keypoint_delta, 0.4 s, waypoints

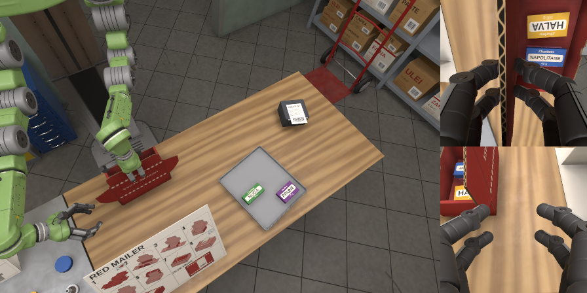R -413 998 227, 65 64 41, 54 0 -84, 53, tips 19 -34 147, 18 34 146, -18 35 147, -18 -35 146. L -271 946 380, 3 100 -6, -54 7 84, 0, tips 19 5 146, 18 -7 146, -18 -7 146, -18 5 146. Base. Camera 2009, 4 88 47, 100 -4 0

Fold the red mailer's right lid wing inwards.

R499499503498500504502500496t500500500i500500500m500500500 L501499500500500500500500500t500474483i500536475m500537474r500465475 B500500500
